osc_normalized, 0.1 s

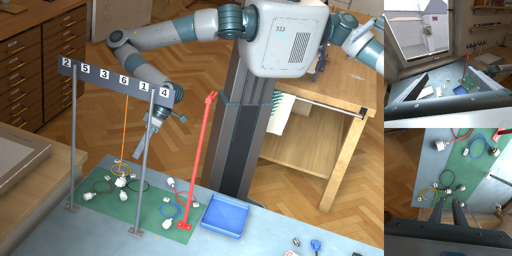R 264 -570 907, 18 -42 -89, 90 -30 32, 26. L 472 82 1435, 44 -82 -36, -86 -51 11, 128. Camera 1600 -868 1895, -80 29 -53, 25 96 15

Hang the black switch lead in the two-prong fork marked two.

[-0.023, 0.023, -0.055, -0.036, 0.071, 0.077, 0.60, 0.000, 0.000, 0.000, 0.000, 0.000, 0.000, -1.00]
